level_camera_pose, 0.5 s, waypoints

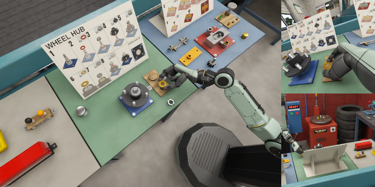R 122 653 336, -74 60 -31, -39 0 92, 17, tips 19 31 148, 20 81 150, 8 52 80, -13 49 71. Camera 709, 1 92 39, 100 -1 0
R530663334426560469461500592017t500500500i500500500m500500500r500500500

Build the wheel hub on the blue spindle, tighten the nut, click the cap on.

R515643326427560468460500592002t501515497i502486496m500502496r499502496
